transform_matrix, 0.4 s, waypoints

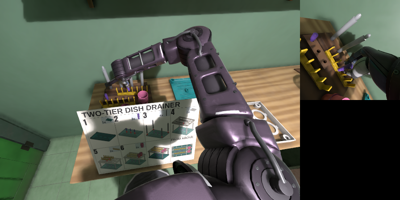R 584 -113 133, 0 -21 -98, 100 -3 1, 7, tips 12 27 104, 21 48 105, 5 46 105, -8 35 48, -18 34 44. Base. Camera 120 -35 565, 56 -27 -78, -43 -90 0
matrix: 0.030 1.000 0.002 0.584 0.978 -0.029 -0.206 -0.113 -0.206 0.008 -0.978 0.133; gripper: 0.007; thumb: 0.012 0.027 0.104; index: 0.021 0.048 0.105; middle: 0.005 0.046 0.105; ring: -0.008 0.035 0.048; little: -0.018 0.034 0.044
base: 0.000 0.000 0.000

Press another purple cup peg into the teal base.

matrix: 0.227 0.973 -0.046 0.554 0.952 -0.231 -0.202 -0.215 -0.207 0.001 -0.978 0.143; gripper: 0.000; thumb: 0.015 0.044 0.098; index: 0.018 0.036 0.101; middle: 0.005 0.040 0.102; ring: -0.008 0.035 0.047; little: -0.018 0.035 0.043
